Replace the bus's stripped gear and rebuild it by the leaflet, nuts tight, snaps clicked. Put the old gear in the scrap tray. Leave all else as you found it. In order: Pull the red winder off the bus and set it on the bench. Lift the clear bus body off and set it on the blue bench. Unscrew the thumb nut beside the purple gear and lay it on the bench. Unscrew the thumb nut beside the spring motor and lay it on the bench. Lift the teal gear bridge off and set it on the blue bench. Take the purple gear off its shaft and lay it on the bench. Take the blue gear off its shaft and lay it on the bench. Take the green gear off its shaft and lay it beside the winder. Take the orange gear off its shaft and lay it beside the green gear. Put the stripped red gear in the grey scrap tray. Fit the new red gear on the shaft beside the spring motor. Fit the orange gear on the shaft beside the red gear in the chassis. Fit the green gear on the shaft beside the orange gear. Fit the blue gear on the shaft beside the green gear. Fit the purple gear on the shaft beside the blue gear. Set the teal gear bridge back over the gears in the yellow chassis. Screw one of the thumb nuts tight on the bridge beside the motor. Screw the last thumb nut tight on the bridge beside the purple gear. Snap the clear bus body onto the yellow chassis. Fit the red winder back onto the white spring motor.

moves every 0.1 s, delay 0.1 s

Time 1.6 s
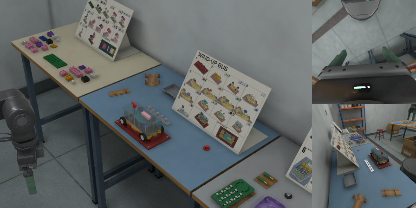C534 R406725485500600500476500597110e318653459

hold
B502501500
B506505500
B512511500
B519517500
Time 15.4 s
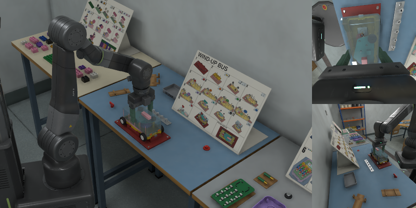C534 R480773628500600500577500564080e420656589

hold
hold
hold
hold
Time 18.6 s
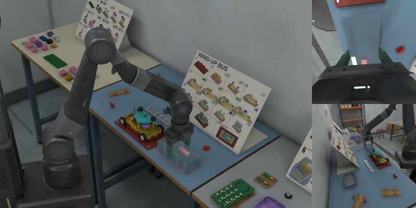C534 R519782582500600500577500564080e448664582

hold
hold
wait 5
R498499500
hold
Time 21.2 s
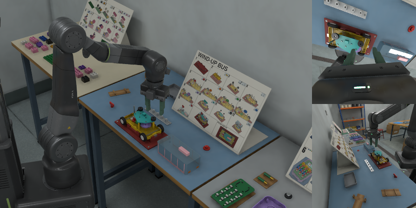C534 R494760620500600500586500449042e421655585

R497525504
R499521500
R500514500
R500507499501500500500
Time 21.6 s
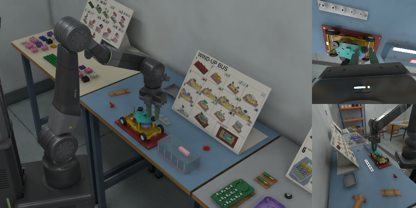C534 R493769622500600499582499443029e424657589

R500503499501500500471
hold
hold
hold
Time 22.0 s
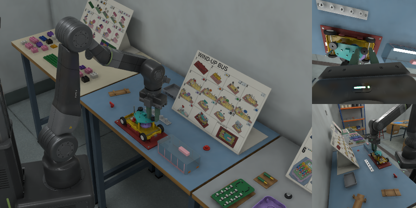C534 R493770622500600500582500443025e425657590

hold
hold
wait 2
R499500500500481500500
R499500500500461500500
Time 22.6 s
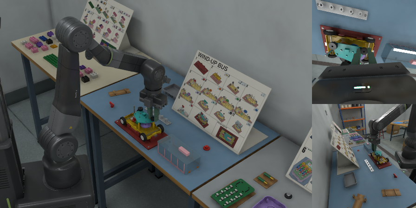C534 R493770622500600500584500445020e425657590

R499500500500449500500
R500500500500445500500
R500500500500443500500
R500500500500443500500
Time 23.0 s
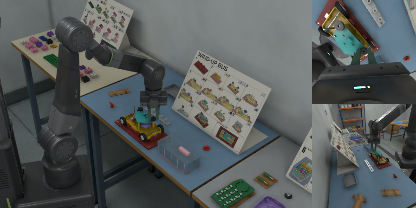C534 R493770622500600500599500517020e425657590

R500500500500444500500
R500500500500444500500
R500500500500443500500
R500500500500443500500
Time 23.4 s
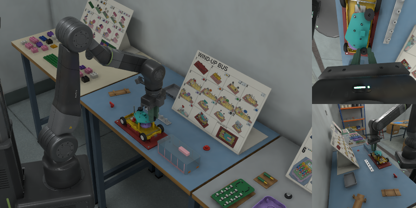C534 R493770622500600500554500584020e425657590

R500500501500444500500
R500500501500444500500
R500500501500444500500
R500500501500444499500
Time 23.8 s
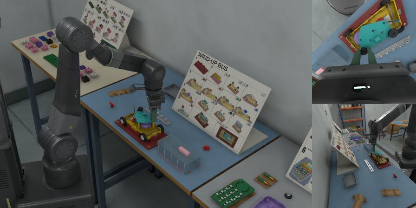C534 R493770622500600500484500599020e426657590

R500500501500443499500
R500500501500443500500
R500500501500444500500
R500500501500444500500
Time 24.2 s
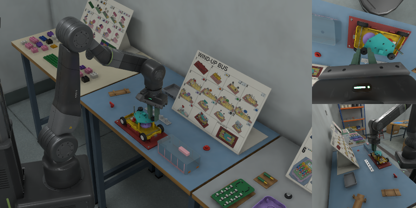C534 R493770622500600500416500555020e426657590

R499500501500443500500
R499499501500443500500
R499499501500444500500
R499499501500444500500
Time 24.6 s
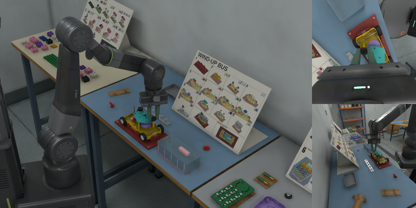C534 R493770622500600500403500475020e425657590

R499499501500443500500
R499499501500443500500
R499499501500444500500
R499499501500444500500
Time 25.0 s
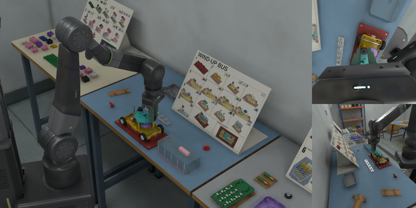C534 R493770622501600500463500407020e425657590

R499499500500447501500
R499499500500454501510
R499499500500472500509
hold
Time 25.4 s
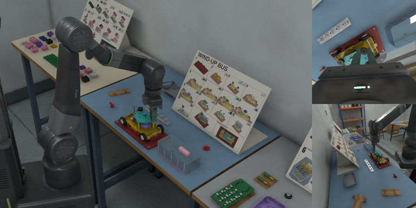C534 R493770622500600500533500405020e425657590

R499500501500498500500
R499500500
hold
hold
hold
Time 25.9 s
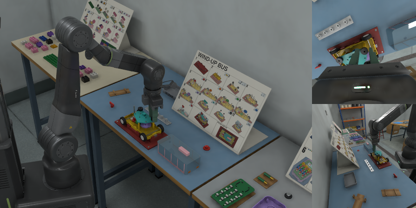C534 R493770622500600500536500407029e425657590

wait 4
R501499499500520500500
R501499499500540500500
R501500499501550500500
R500500499501554500500
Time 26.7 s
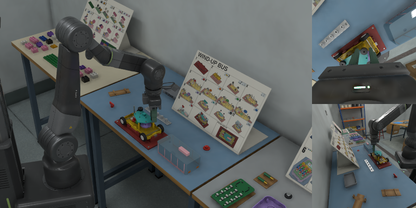C534 R493770622500600500509500400029e425657590

R500500499500556500500
R499499500500556500500
R499499500500556500500
R499500499500556500500
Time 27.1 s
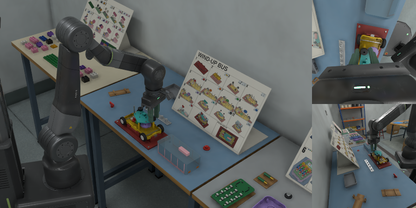C534 R493770622500600500434500425029e425657590

R500500499500556500500
R500500500500556500500
R500499500500556500500
R499499500500556500500
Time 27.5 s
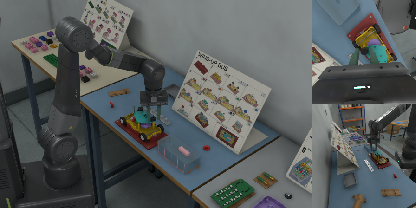C534 R493770622500600500400500498029e425657590

R499499499500556500500
R499500499500556500500
R500500499500556500500
R500500500501556500500
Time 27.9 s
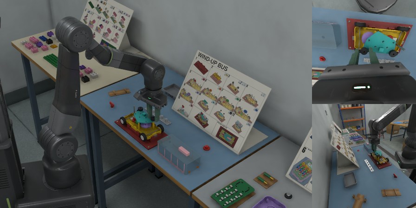C534 R493770622500600500431501572029e425657590

R500499500501556500500
R499499499500556500500
R499500499500556500500
R499500500500556500500
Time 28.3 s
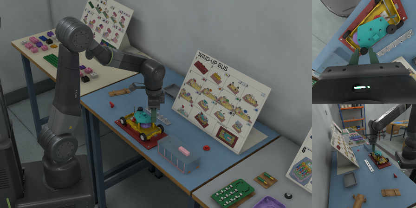C534 R493770622500600500506500600029e425657590

R500499500500556500500
R500499500500556500500
R500500499501556500500
R499500499501556500500
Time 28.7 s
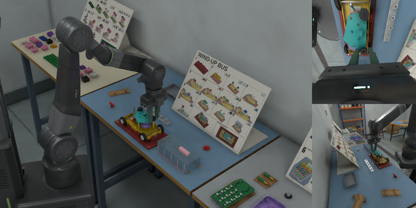C534 R493770622500600500578500563029e426657590

R499499499500553500500
R499499500500546500471
R500500500500528500500
hold
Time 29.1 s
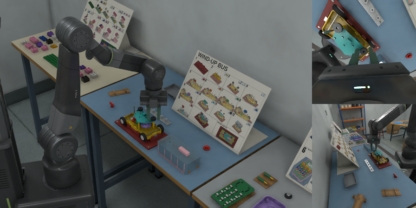C534 R493770622500600500600500492029e425657590

hold
hold
hold
hold
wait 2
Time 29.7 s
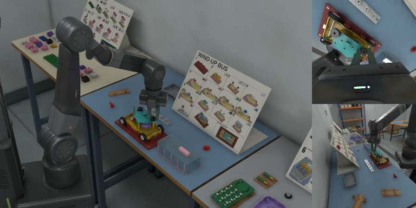C534 R493770622500600500599500483020e426657590

R500499499500481500500
R500499499500461499500
R500499499500449499500
R500499499500445500500
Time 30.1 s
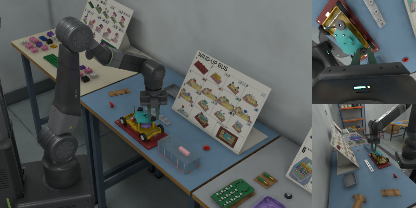C534 R493770622500600500598500519020e425657590

R500499499500444500500
R500499499500444500500
R500499499500444500500
R501499499500444500500
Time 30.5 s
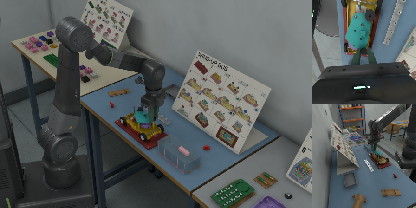C534 R493770622500600500552500585020e425657590

R501499499500444500500
R501499499500444500500
R501499500500444500500
R501499500500443500500
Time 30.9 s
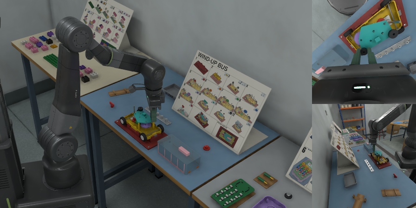C534 R493770622500600500473500596020e425657590

R501499500501443500500
R501499500501444500500
R500499500501444500500
R500499500501444500500
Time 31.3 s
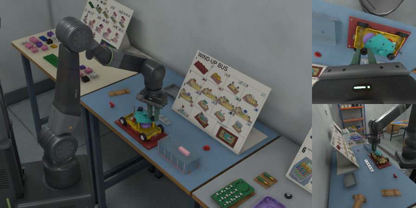C534 R493770622500600500411500545020e426657590

R500499500501444500500
R500499500501444500500
R500499500500444500500
R500499500500444500500
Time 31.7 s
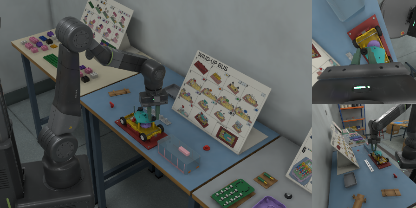C534 R493770622500600500406500465020e425657590

R500499500500444500500
R500499500500443500500
R500499500500443500500
R500499500500444500500
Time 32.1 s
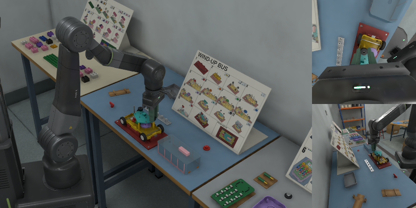C534 R493770622500600500463500407020e425657590

R500499500500448500500
R500499500500454500510
R500499500500472500509
R500499499500490500500
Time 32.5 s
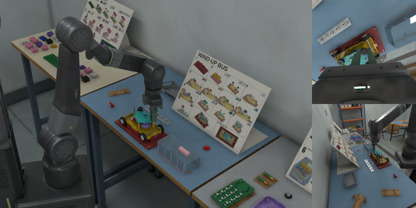C534 R493770622500600500533500406020e425657590

hold
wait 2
R499500500
hold
hold
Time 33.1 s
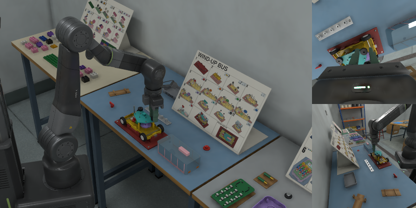C534 R493770622500600500536500407029e425657590

hold
R499499499501519500500
R499499499501539500500
R499499499500550500500
R500500500500554500500
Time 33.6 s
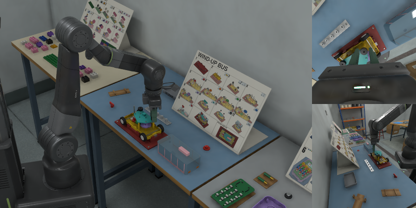C534 R493770622500600501509501400029e425657589

R500500500500556500500
R499500499500556500500
R499499499500556500500
R500499500500556500500
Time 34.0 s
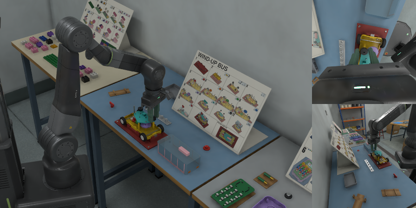C534 R493770622500600500434500425029e425657589

R500499500500556501500
R499500499500556501500
R499500499500556500500
R500500500500556500500
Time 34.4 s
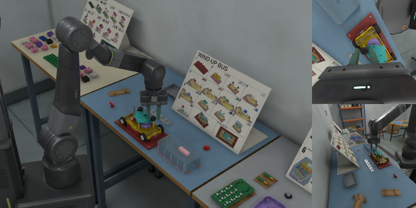C534 R493770622500600500400500498029e425657590

R500499500500556500500
R500499499500556500500
R499499499500556500500
R499500499500556500500
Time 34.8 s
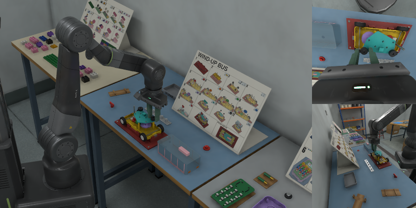C534 R493770622500600500430500572029e425657590

R499500500500556500500
R500500500500556500500
R500499500500556500500
R500499499500556500500
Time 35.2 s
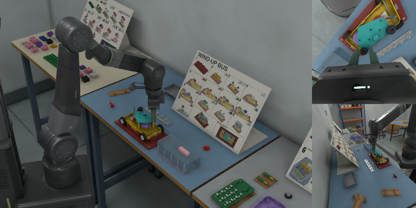C534 R493770622500600500506500600029e425657590

R499499499500556500500
R499500499500556500500
R499500500501556500500
R500500500501556500500
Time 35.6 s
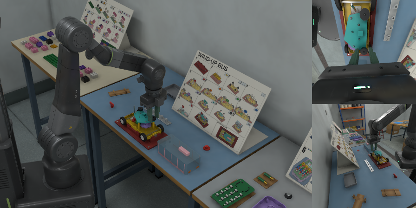C534 R493770622500600500577500563029e425657590

R500499499500553500500
R500499499500546500471
R499500500500528500500
R499500500
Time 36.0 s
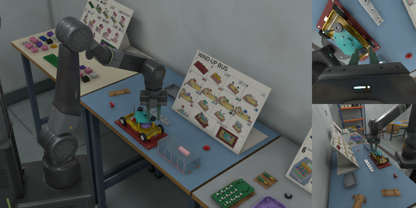C534 R493770622500600500600500492029e425657589

hold
R500499499500500500500
hold
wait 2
R500499499500481500500
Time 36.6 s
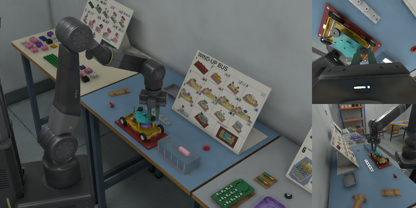C534 R493770622500600500599500483020e425657590

R500499499500461500500
R500499499500449500500
R500499499500445499500
R500499499500444500500
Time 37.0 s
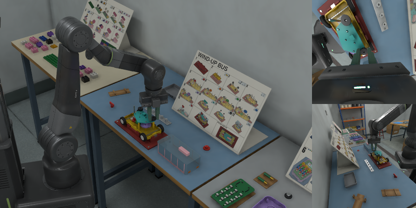C534 R493770622500600500592500539020e425657590

R500499499500444500500
R500499499500444500500
R500499499500444500500
R500499499500444500500
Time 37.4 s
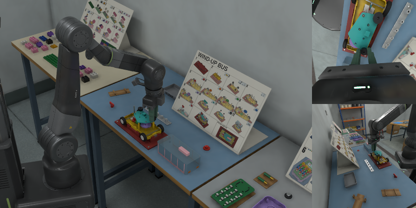C534 R493770622500600500534500594020e425657590

R500499499500444499500
R500499500501444499500
R500499500501443500500
R500499500500443500500
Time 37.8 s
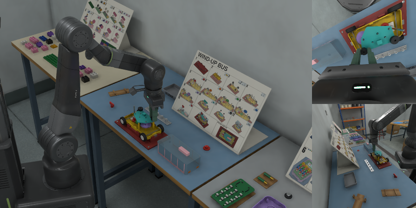C534 R493770622500600500454500589020e425657590

R500499500500444500500
R500499500500444500500
R500499500500444499500
R500499500500444500500
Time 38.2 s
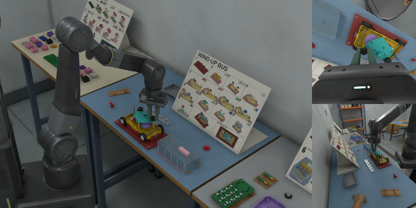C534 R493770622500600500403500525020e425657590

R500499500501444500500
R500499500501444499500
R500499500501444500500
R500499500500444500500
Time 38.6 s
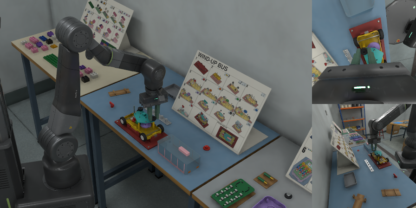C534 R493770622500600500416500446020e425657590

R499499500500444499500
R499499500501444499500
R499499500501444500500
R499499500500447500500
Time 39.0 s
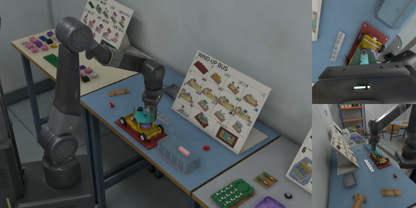C534 R493770622500600500483500402020e425657590

R499499499500454500510
R499499499501472500509
R499499499500490500500
hold
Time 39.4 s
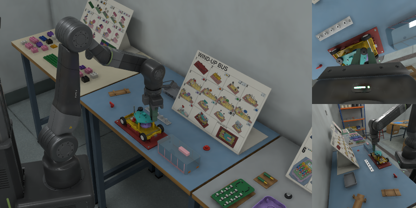C534 R493770622500600500536500407020e425657589

hold
hold
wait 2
R500500500501519500500
R500500500501539500500
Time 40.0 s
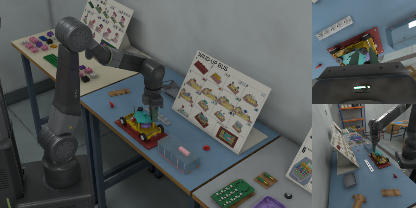C534 R493770622500600500536500407029e425657589

R500500500500550500500
R500499500500554500500
R500499500500556500500
R499499499500556501500
